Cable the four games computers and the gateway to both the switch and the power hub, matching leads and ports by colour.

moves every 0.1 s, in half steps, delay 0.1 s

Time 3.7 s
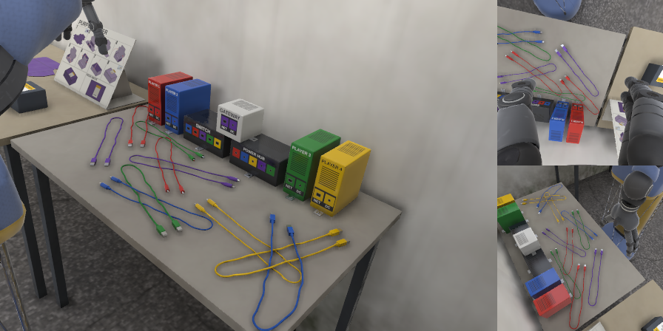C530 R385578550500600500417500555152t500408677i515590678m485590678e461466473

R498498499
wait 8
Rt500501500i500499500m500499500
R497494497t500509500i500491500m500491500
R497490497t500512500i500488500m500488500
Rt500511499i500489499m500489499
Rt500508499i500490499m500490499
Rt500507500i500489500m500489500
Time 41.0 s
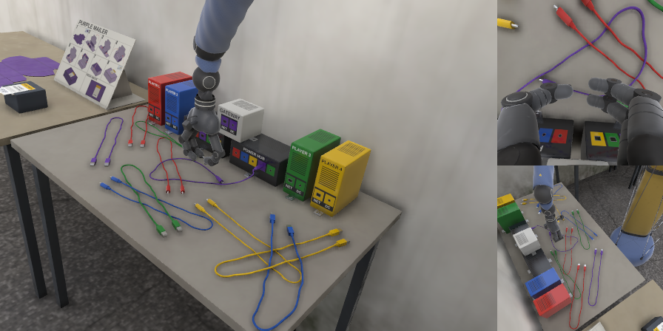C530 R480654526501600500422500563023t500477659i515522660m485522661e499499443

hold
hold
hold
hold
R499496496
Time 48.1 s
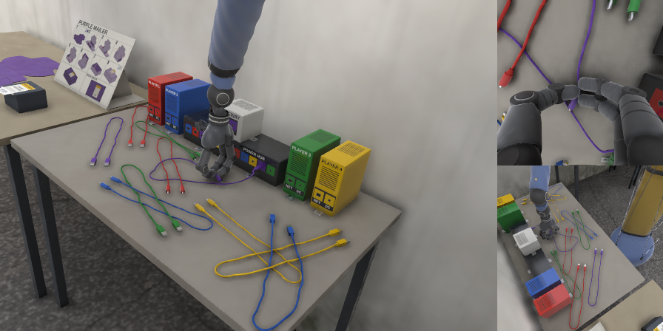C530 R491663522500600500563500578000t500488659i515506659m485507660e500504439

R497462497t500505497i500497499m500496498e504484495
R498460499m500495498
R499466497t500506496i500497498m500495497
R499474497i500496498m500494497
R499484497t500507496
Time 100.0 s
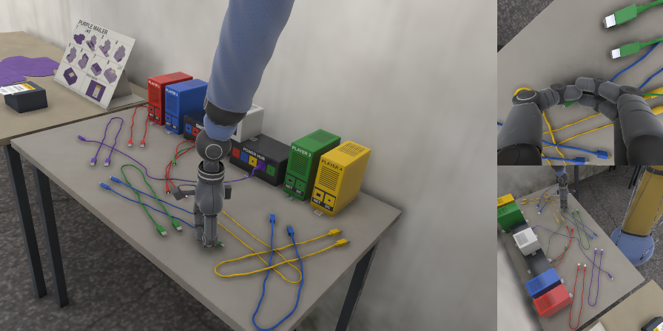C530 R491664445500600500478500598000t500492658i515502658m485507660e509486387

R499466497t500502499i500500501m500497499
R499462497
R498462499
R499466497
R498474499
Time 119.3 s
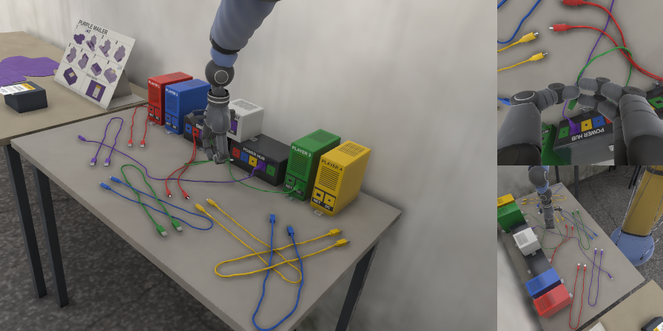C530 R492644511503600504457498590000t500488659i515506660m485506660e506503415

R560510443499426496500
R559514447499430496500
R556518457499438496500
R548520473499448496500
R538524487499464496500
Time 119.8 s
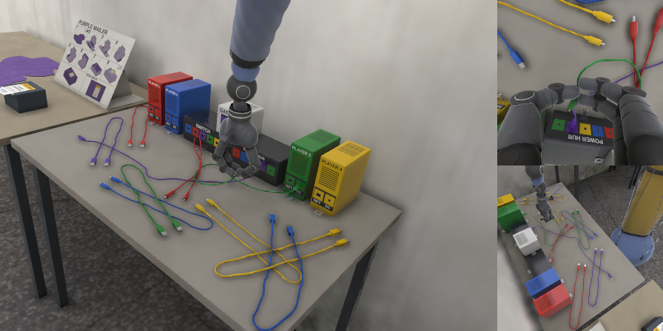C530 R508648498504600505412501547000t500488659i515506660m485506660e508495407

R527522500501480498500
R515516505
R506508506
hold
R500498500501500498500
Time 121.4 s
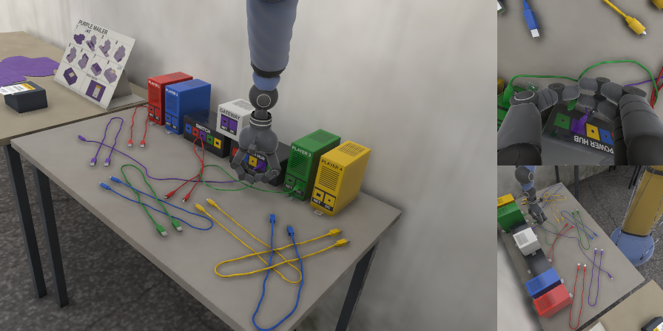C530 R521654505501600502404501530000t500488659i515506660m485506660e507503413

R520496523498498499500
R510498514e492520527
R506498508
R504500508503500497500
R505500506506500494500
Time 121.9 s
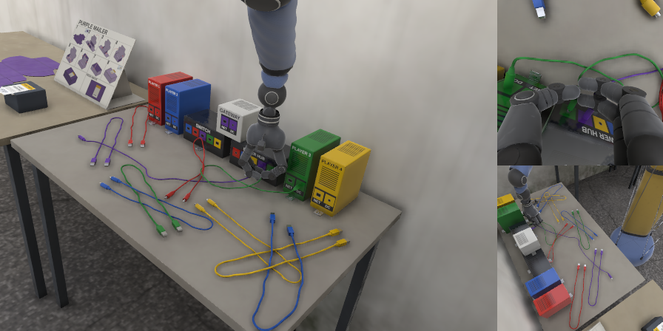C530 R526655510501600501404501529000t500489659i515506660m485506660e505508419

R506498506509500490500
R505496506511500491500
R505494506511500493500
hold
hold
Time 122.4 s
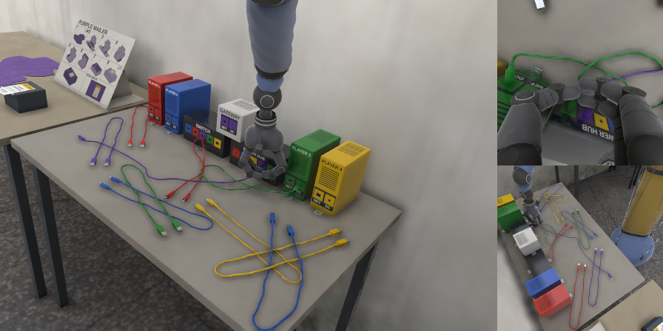C530 R526655511507599509404505528000t500489658i515506660m485507660e506505416

hold
hold
R503496503506502495500
R504496501511502491500
R504496501517500485500
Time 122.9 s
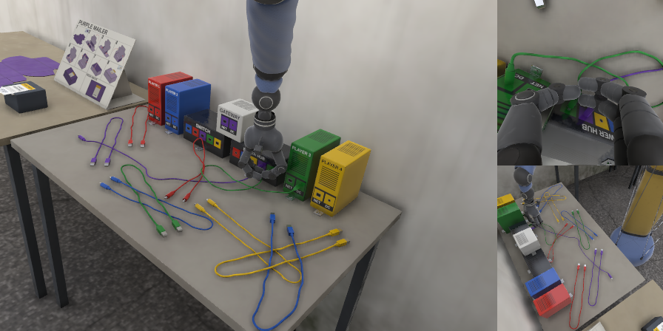C530 R526655511509599511404506529000t500489658i515506660m485508660e506505415

R504496501521500481500
R503496503520502483500
R505496506519502487500
R509496511513500492500
R512496514t500504498i500498499m500494497
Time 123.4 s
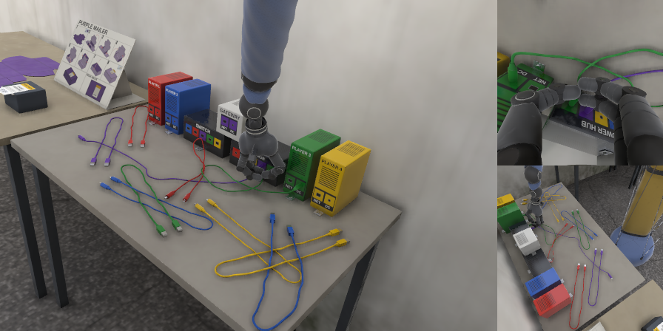C530 R527656512522594525406514530000t500489658i515506659m485508661e508499409

R515494517
R517496520
R517498520t500504497i500497498m500492496
R518498522
hold
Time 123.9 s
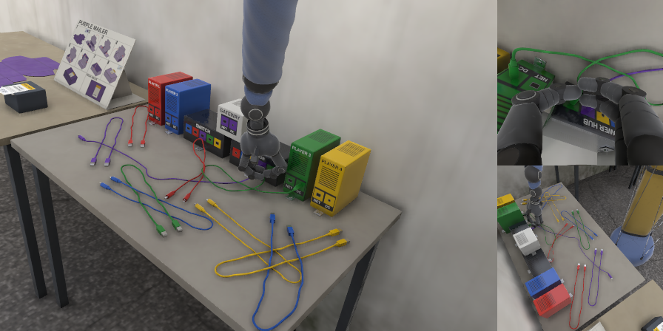C530 R528655513521594527405513528000t500491658i515505659m485510660e508499409

Rt500505496i500496498m500489496
hold
hold
R507498511t500504497i500497499m500491497
R501496503t500497499i500505500m500499498
R498496499t500489502i500513501m500508499
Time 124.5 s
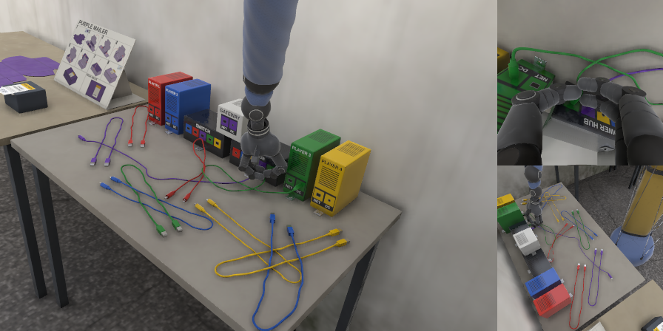C530 R528655513521594528405513529000t500491658i515505659m485510660e508499409

R498496499t500486503i500516502m500511500
R496496499t500489501i500515502m500512501
R494496494m500511502
R492496493i500503500m500510502
R492498493i500499500m500508502
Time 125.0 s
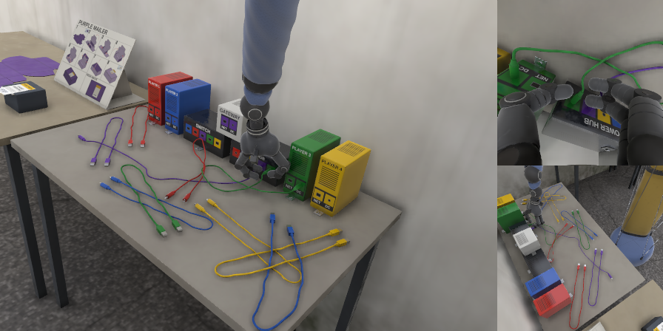C530 R528655513522594527406514530023t500477659i515523660m485521659e508498408

Rm500505502
hold
Rt500501500m500502502
hold
Rm500501502
Rm500500502
hold
R497494497m500500502
R495488494m500500501
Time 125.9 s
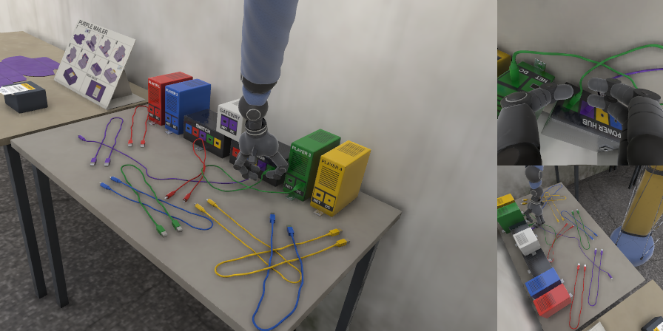C530 R527655512522594527406514530023t500477659i515522660m485523660e508498408

R489476488497500501500m500499501
R483464480492500504500m500498499
R474456471487496507500
R467454466485488508500
R462462467483474507500m500499499
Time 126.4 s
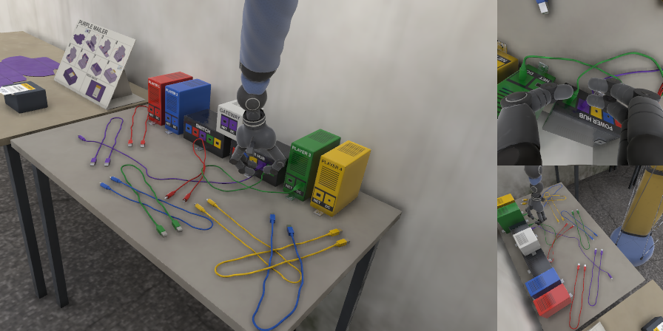C530 R523648507519596522405513527022t500477659i515522660m485522661e508493406

R461472471480460502500
R461482477482444498500
R462488486485434495500
R464492489487428494500
R462492488487426494500
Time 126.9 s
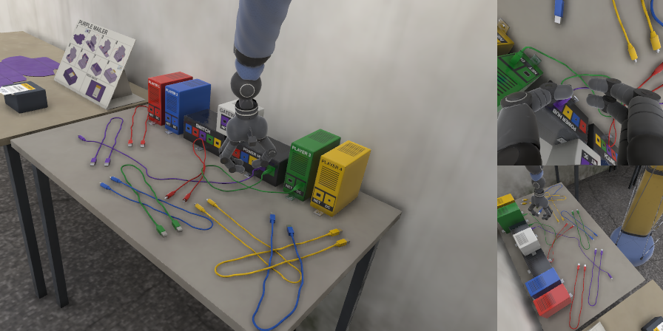C530 R514643502512598515403515481022t500477659i515522660m485522660e509489404

R464492489487426494500
R464494489489426495500
R464494489489428495500
R464494487489426495500
R462494488491426495500
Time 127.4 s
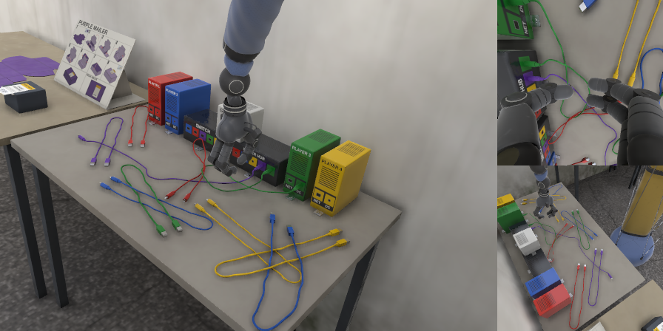C530 R505642499509599511436515424022t500477659i515522660m485522660e509489404

R462496488491426495500
R464496489490426497500
R464496489490426497500
R466498489492426498500
R464500489492428498500
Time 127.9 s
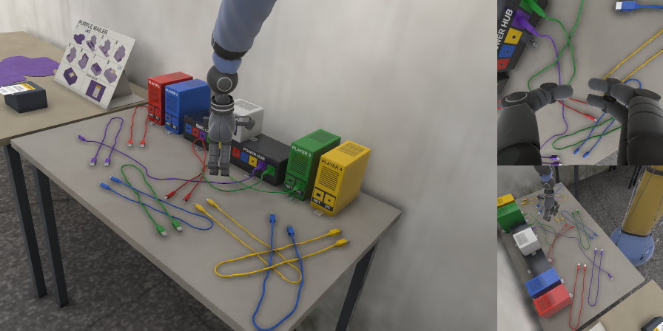C530 R496642497507599508498508400022t500477659i515522660m485522660e509490404

R464502489492428500500
R464502489492426500500
R464504489494424500500
R464506489494426500500
R464506487494426500500
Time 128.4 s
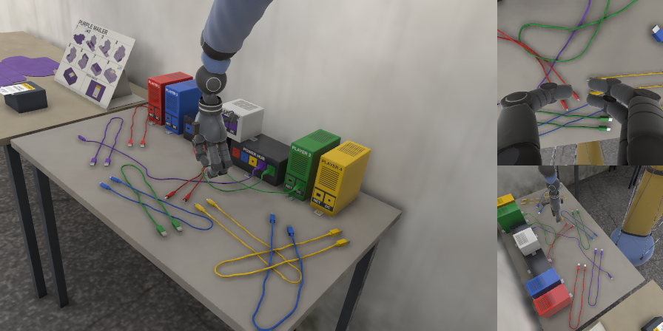C530 R487643494503600505561502421022t500477659i515522660m485522660e509492406

R464506489494426500500
R466504489496426501500
R466504489495426503500
R468504488495434503500
R471504491497444503500
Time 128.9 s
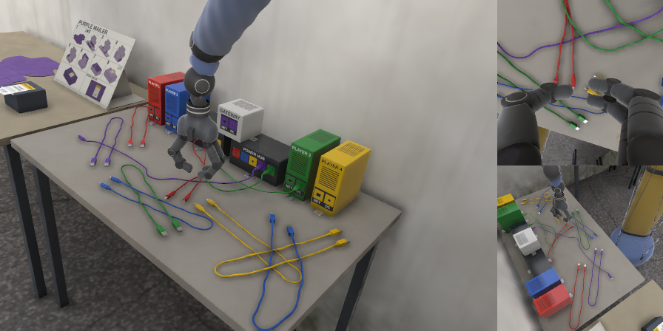C530 R478646492501600501597500475022t500477659i515522660m485522660e508495407

R479502493499458502500
R487500496500474500500
R492498498500488500500
R496496499
hold
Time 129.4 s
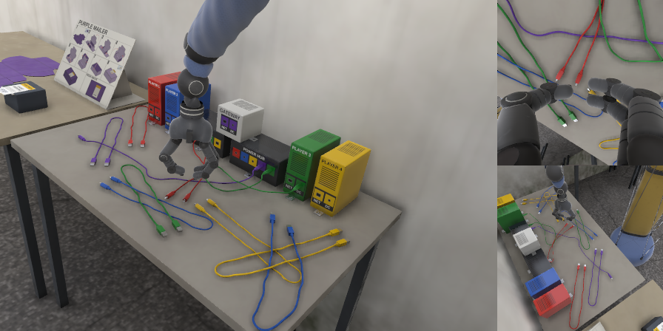C530 R474647491500600500600500502022t500477659i515522660m485522660e508497408

hold
R499496497500500500500
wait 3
R497506501499500502500
R498518506501500504500
R500536515500500508500
R500548519500500513500e493534521
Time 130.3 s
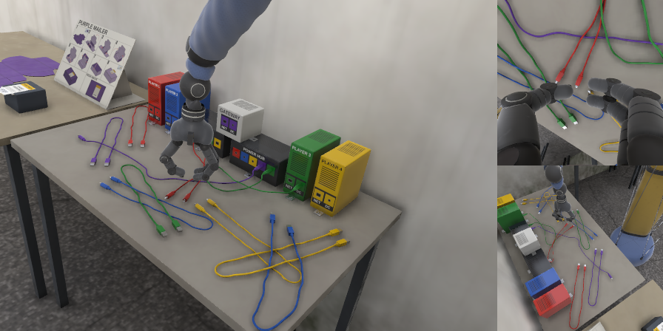C530 R474649492497600500600503502022t500477659i515522660m485522660e508498409

R500554519500500513500e492538527
R502550515501500511500
R498544506
R498534499
R499522497
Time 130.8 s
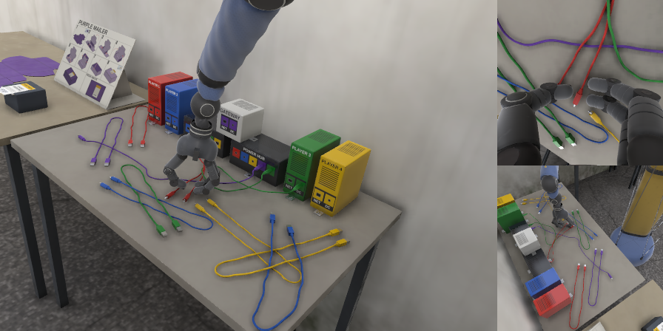C530 R475663496488599499599512502022t500477659i515522660m485522660e506507414

R497512497
hold
hold
hold
R500498500t500504500i500496500m500496500
Rt500505500i500495500m500495500
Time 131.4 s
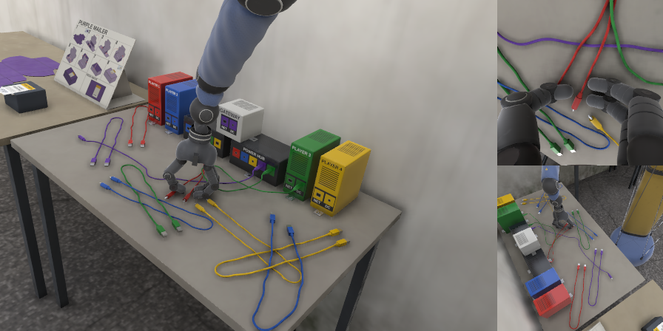C530 R474666496489599500599511502022t500477659i515521660m485522660e506509415

Ri500495500m500495500
Rt500503500i500495500m500495500
Rt500503500i500495500m500495500
Rt500503500i500495500m500495500
Rt500504500i500495500m500495500
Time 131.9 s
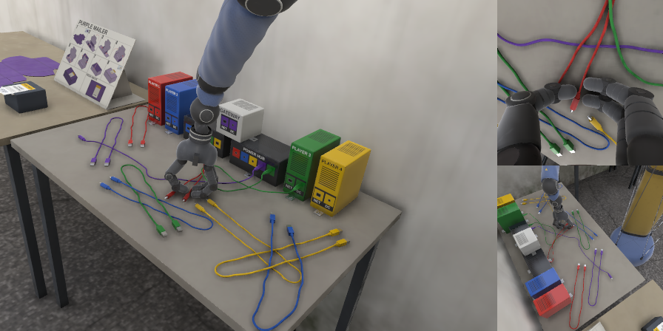C530 R475666496489599500599511502008t500483659i515514660m485514660e505509415

Rt500504500i500495500m500495500
Rt500504500i500495500m500495500
Rt500504500i500495500m500495500
Rt500499500i500495500m500499500
Rt500500499i500499499m500499499
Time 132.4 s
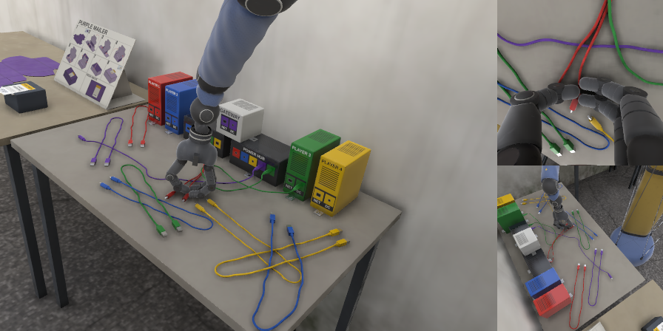C530 R475666496489599500599511502000t500488659i515507661m485508661e505509415

Rt500504497i500497498m500497498
hold
R498494499
R498490499m500497499
R499484497t500504498
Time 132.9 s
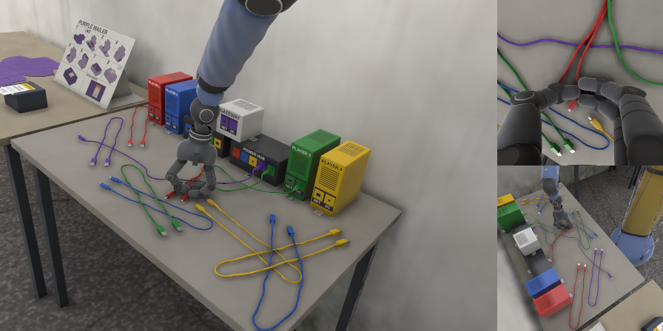C530 R475665496489599500599511502000t500488658i515506660m485507660e505509415

R499478497i500497498m500496498
R499472497t500505497
R496466499
R498462499t500506497i500496498m500495498
R498460499
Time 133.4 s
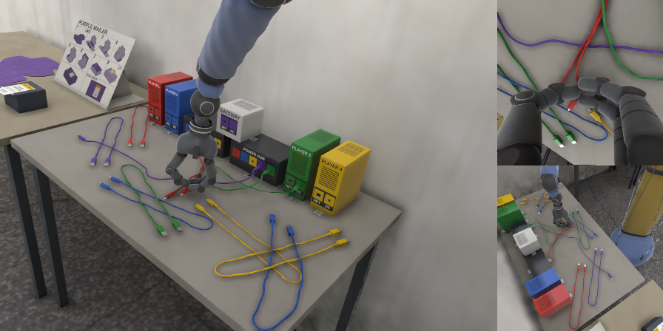C530 R475659496489599500599511502000t500489658i515506660m485507660e506506414

R498464499
R498472499t500507496i500495498m500494497
R499482497
hold
hold
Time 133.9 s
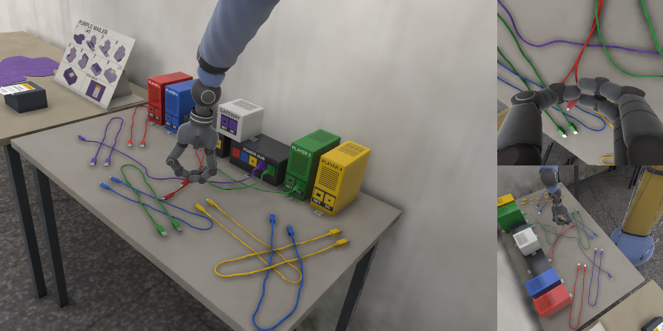C530 R475653496489599500599511502000t500489659i515505660m485507660e507502412

hold
hold
R498496499500508500500
R499494502498516499500
R503490505496532499500
R503488509497546497500
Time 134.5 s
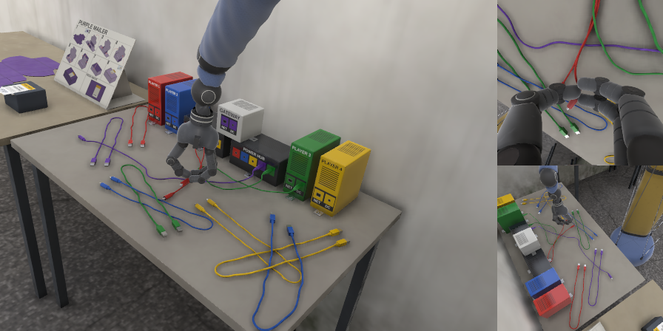C530 R475653496489599500599511496000t500490659i515505660m485507660e507502412

R503486511497560497500t500508496i500495497m500493497
R505486512495568494500t500509494i500494496m500492495
R507484513495570494500t500510493i500492495m500490494
R504484514495572496500t500512493i500491495m500489494
R504484514497572497500t500512492i500491494
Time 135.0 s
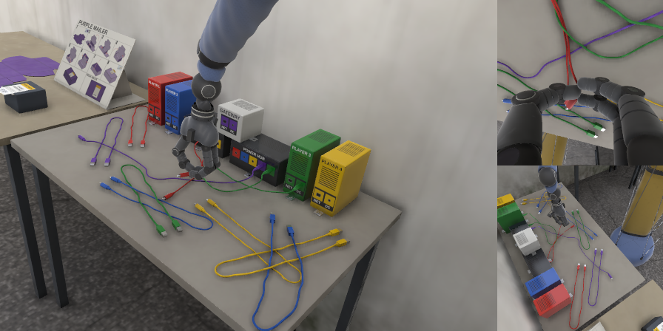C530 R477650499492600501584507446000t500490659i515505660m485507660e507502412

R504486514497572497500t500510494i500492496m500491495
R505486512497572497500t500508495i500494497m500493496
R504484514499572497500t500505497i500496498m500495497
R506484514499572497500t500503498i500498499m500496498
R506484514499572497500
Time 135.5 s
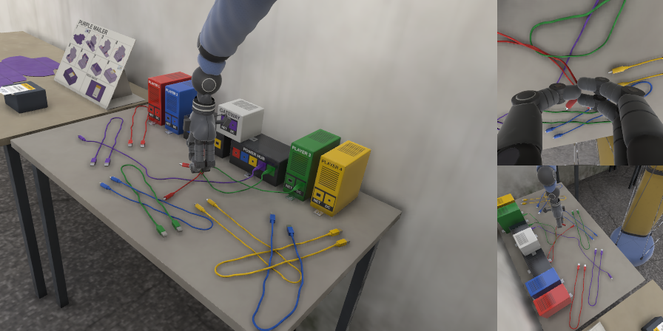C530 R478647503495600503534504406000t500490659i515505660m485506661e507502413

R504488514499572497500
R504490514501572496500
R506494514501572498500
R506498514501572498500
R506502514501572498500e496514511
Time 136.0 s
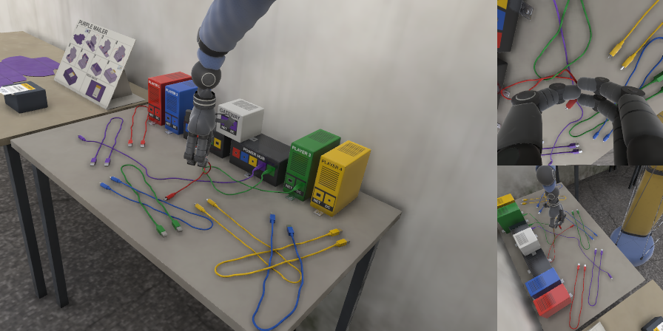C530 R480645508499600504470504405000t500490659i515505660m485506661e507503414

R508504515503574499500e496512513
R507504517503572499500e496512513
R506504514503572499500
R505504516504572499500
R506504514504572499500
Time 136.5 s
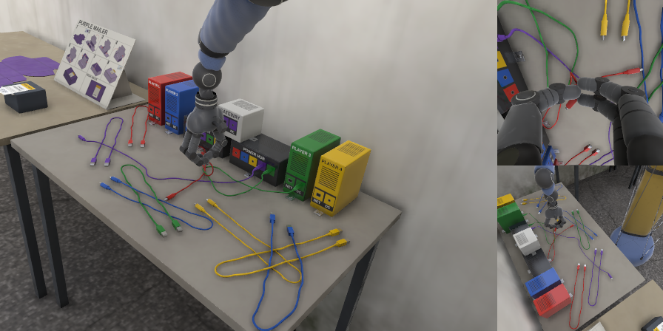C530 R483647512502600505419505442000t500490659i515505660m485506661e506506417

R506504514504572499500
R507504517504570499500
R509510518506564500500
R511514518504552501500
R513518519504536501500
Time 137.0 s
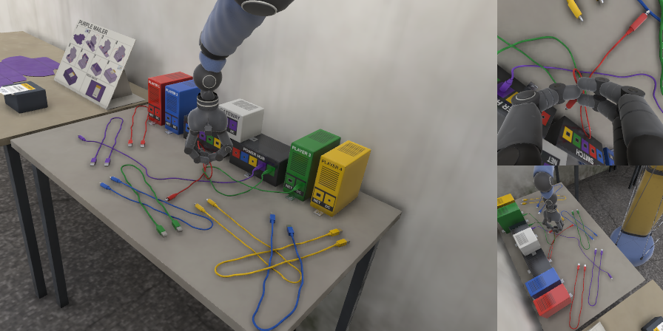C530 R485649517506600507400506502000t500490659i515505660m485506661e505510419

R513518519503522499500
R509516511
R506508508
R503502503
hold
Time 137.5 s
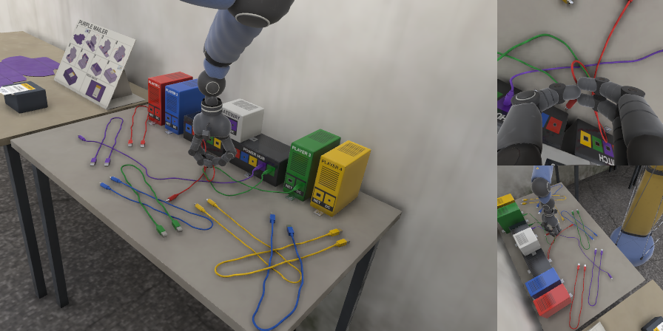C530 R489654521507600507402505520000t500490659i515505660m485506661e503515422

R499496497500500500500
R499496497
hold
hold
hold
R505496506
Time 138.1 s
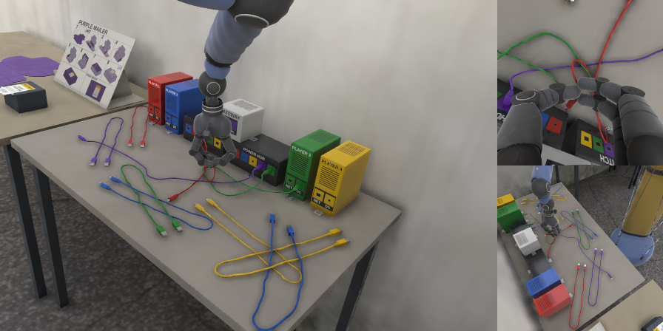C530 R489654521507600507402505520000t500490659i515505660m485506661e503515422

R514498517502498501500
R524498531
R532498537503496499500
R530498537
R526498529
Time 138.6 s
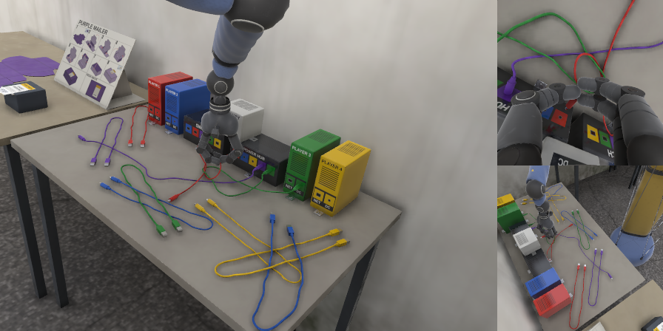C530 R495655528506599508402505518000t500490659i515505660m485506661e502518425

R515498519501498498500
R508498513
R505498510503500499500
R506498508503500497500
R505498506506500494500
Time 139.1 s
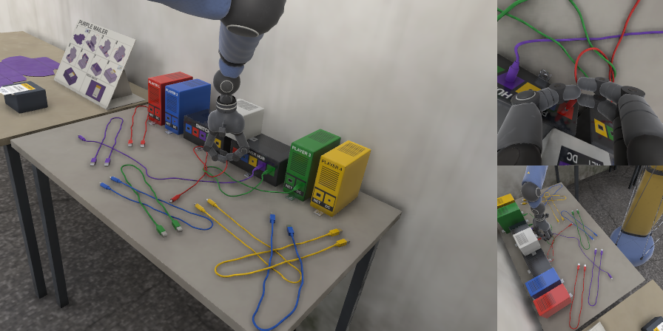C530 R499655533507599509402505517000t500490659i515505660m485506661e500520428

R503496505511500491500
R503496503511500491500t500504497i500497498
R504494501509500492500t500505497m500495497
Rt500504498i500498499m500496498
hold
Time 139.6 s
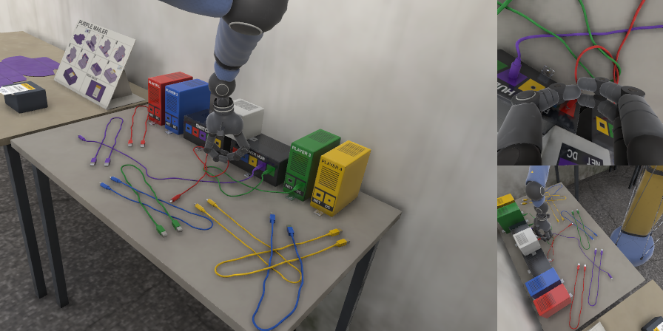C530 R500655534514598515402511517000t500490659i515505660m485507661e501519425

R499496502502500501500t500503498
hold
hold
R501496503505500497500
R503496503508500494500
